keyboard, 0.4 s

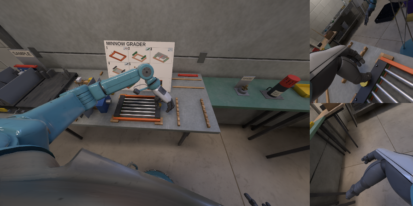R 425 587 -60, 6 49 87, 86 42 -29, 96, tips 15 -12 123, 21 106 124, 4 106 125. L 44 470 333, 0 100 -1, -91 0 42, 36, tips 22 -25 124, 24 -75 126, 6 -76 126. Base. Head 18 52. Camera 1370, 0 79 61, 100 0 0

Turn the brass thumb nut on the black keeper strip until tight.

L> w18 q5 z11 thumb -5 5 0
